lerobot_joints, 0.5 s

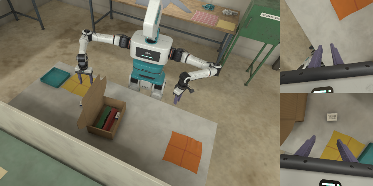R joints 117 75 -115 101 -83 89 16, 430 -430 186, 3 0 -100, 14 -99 0, 80. L joints 109 70 -96 116 -79 97 112, 388 323 226, 0 0 -100, 91 -42 0, 30. Torso joints 400. Base. Camera 1344 238 1327, -64 -14 -75, -30 95 7
{"right_j1.pos": 117.5, "right_j2.pos": 74.8, "right_j3.pos": -115.4, "right_j4.pos": 100.6, "right_j5.pos": -83.4, "right_j6.pos": 88.5, "right_j7.pos": 16.1, "right_grip.pos": 62, "left_j1.pos": 108.6, "left_j2.pos": 69.8, "left_j3.pos": -96.1, "left_j4.pos": 116.3, "left_j5.pos": -79.4, "left_j6.pos": 97.5, "left_j7.pos": 111.7, "left_grip.pos": 23, "t1.pos": 400.5, "forward.pos": 0.0, "left.pos": 0.0, "turn_left.pos": 0.0}

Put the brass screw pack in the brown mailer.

{"right_j1.pos": 104.0, "right_j2.pos": 63.1, "right_j3.pos": -117.1, "right_j4.pos": 83.7, "right_j5.pos": -82.0, "right_j6.pos": 75.6, "right_j7.pos": 2.8, "right_grip.pos": 62, "left_j1.pos": 108.7, "left_j2.pos": 69.8, "left_j3.pos": -96.0, "left_j4.pos": 116.2, "left_j5.pos": -79.2, "left_j6.pos": 97.6, "left_j7.pos": 111.7, "left_grip.pos": 23, "t1.pos": 399.4, "forward.pos": -0.1, "left.pos": -0.1, "turn_left.pos": 0.0}
